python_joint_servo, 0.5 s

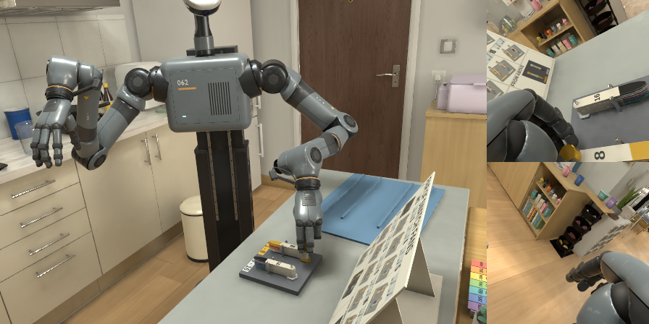R joints 19 38 9 138 41 -115 29, 480 -301 325, 0 1 -100, 100 0 0, 96, tips 17 -13 122, 29 106 123, 6 107 125, -18 107 121. L joints -4 51 -22 122 20 -63 43, 506 288 62, 1 0 -100, -100 -1 -1, 14, tips 17 -32 123, 25 -63 125, 6 -64 124, -14 -42 56. Torso joints 706. Base. Camera 1338 241 596, -93 -10 -34, -8 99 -7
right.servo_j([0.337, 0.670, 0.153, 2.400, 0.715, -2.000, 0.502])
right.gripper.move(0.096)
right.move_thumb(0.017, -0.013, 0.122)
right.move_index(0.029, 0.106, 0.123)
right.move_middle(0.006, 0.107, 0.125)
right.move_ring(-0.018, 0.107, 0.121)
left.servo_j([-0.068, 0.899, -0.376, 2.130, 0.353, -1.096, 0.747])
left.gripper.move(0.014)
left.move_thumb(0.017, -0.032, 0.123)
left.move_index(0.025, -0.063, 0.125)
left.move_middle(0.006, -0.064, 0.124)
left.move_ring(-0.014, -0.042, 0.056)
torso.move(0.706)
base.move(0.000, 0.000, 0.000)

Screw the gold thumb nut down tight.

left.servo_j([-0.064, 0.879, -0.377, 2.138, 0.316, -1.141, 0.795])
left.gripper.move(0.031)
left.move_thumb(0.017, -0.021, 0.123)
left.move_index(0.026, -0.073, 0.125)
left.move_middle(0.006, -0.075, 0.125)
left.move_ring(-0.014, -0.041, 0.060)
